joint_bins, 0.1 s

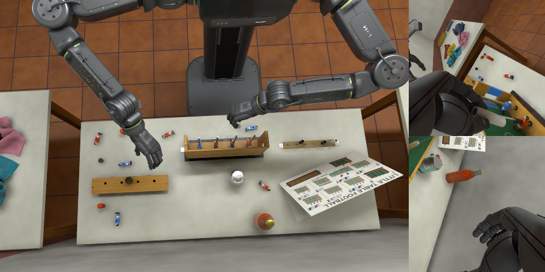R joints 104 82 -123 120 54 -27 -13, 503 -319 987, 49 -28 -82, 50 87 0, 51, tips 12 8 104, 18 71 105, 3 71 105, -10 71 103, -23 73 92. L joints 77 38 -103 124 56 -37 -3, 375 -18 931, 25 -8 -96, 10 99 -6, 4, tips 12 -31 105, 19 -51 106, 4 -45 105, -10 -41 102, -23 -43 91. Torso joints 772. Base. Camera 649 -140 1946, -21 1 -98, 5 100 0

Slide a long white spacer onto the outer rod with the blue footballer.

128 128 128 128 128 128 128 161 128 128 128 128 128 128 128 128 128 128 128 128 128 128 128 128 113 131 116 129 126 132 0 128 128 128 128 128 128 128 128 128 128 128 128 128 128 128 128 128 128 128
